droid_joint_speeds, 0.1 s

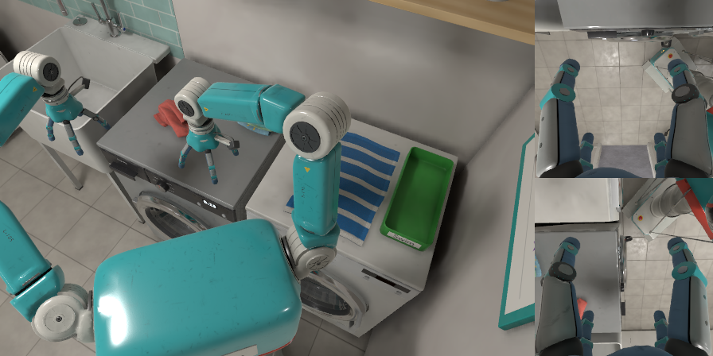R joints 169 40 -137 104 -14 69 133, 341 -96 1129, 0 0 -100, 0 100 0, 126, tips 0 -73 123, 72 0 123, 0 72 123, -72 0 123. L joints 126 52 -103 66 -53 97 -55, 529 229 1135, 0 0 -100, 0 -100 0, 126, tips 0 73 123, 73 0 123, 0 -73 123, -73 0 123. Torso joints 367. Base. Camera -233 -76 1871, 53 -17 -83, -29 -96 1

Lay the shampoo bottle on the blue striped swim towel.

[-0.14, 0.14, 0.25, -0.03, -0.24, 0.09, 0.24, 0.00, 0.000, 0.000, 0.000, 0.000, 0.000, 0.000, 0.000, 0.000, 0.000, 0.000, 0.000, 0.000, -0.43, 0.08, 0.90, -0.03, -0.57, 0.37, 0.23, 0.00, 0.000, 0.000, 0.000, 0.000, 0.000, 0.000, 0.000, 0.000, 0.000, 0.000, 0.000, 0.000, -0.061, 0.000, 0.000, 0.00]
